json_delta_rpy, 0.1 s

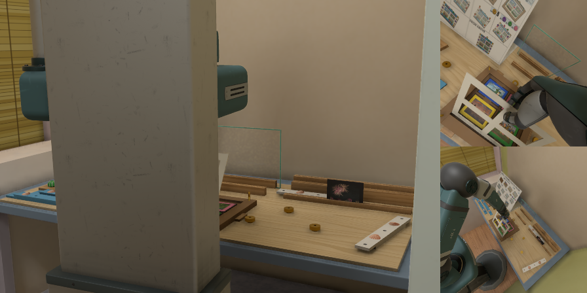R 492 198 981, -41 17 -90, 90 -9 -42, 13, tips 15 33 124, 21 61 125, 4 60 126. Base. Camera -751 -404 1259, 91 37 -19, 37 -93 -1

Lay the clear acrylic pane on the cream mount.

{"arm": {"position": {"x": 8.6, "y": 0.0, "z": -2.8}, "rotation": {"roll": -0.4, "pitch": 1.4, "yaw": 0.0}}}
